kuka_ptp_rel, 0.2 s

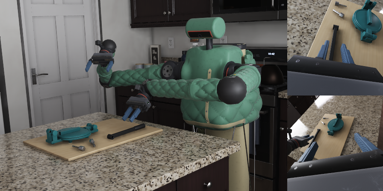R joints 15 80 18 139 -98 66 27, 579 -378 1206, 78 35 -51, 42 -91 2, 110. L joints 93 23 -95 127 -143 98 101, 679 -74 995, 81 0 -59, 0 -100 0, 36. Torso joints 586. Base. Camera 1943 1150 1427, -74 -65 -18, -66 75 -4

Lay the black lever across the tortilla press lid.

R: PTP_REL {A1 -0.36, A2 -0.54, A3 0.23, A4 0.15, A5 -0.36, A6 0.27, A7 -0.13}
L: PTP_REL {A1 0.06, A2 -0.13, A3 -0.67, A4 0.07, A5 -0.23, A6 0.16, A7 0.83}
SET_torso({t1 3.0})
